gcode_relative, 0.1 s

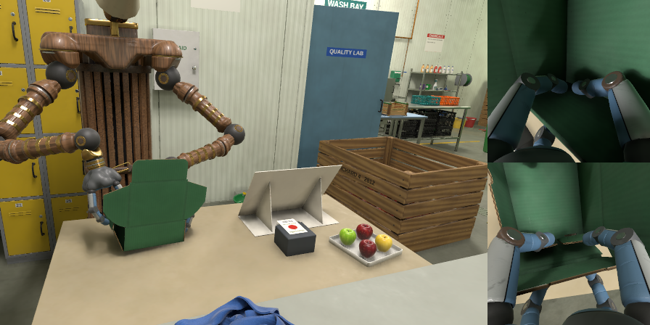R 678 -94 127, 26 22 -94, 73 -68 5, 71, tips 0 -45 179, 45 -1 178, 4 45 179, -46 0 179. L 692 150 30, 69 -3 -73, -44 -82 -37, 8, tips 0 21 172, 20 3 173, -4 -7 176, -14 2 172. Base. Camera 1842 -153 682, -86 42 -29, 42 91 5

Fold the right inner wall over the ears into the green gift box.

T1 G91 G1 X-3.2 Y-11.0 Z14.2 A1.5 B1.6 C0.7 S70.0
T1 M100 (middle) -2.4 2.2 0.8
T2 G91 G1 X0.0 Y0.0 Z0.0 A0.0 B0.0 C0.0 S0.4
T2 M100 (thumb) 0.0 -2.0 -1.0
T2 M100 (index) -3.0 0.0 -2.0
T2 M100 (middle) 0.0 3.0 -3.0
T2 M100 (ring) 2.0 0.0 -2.0
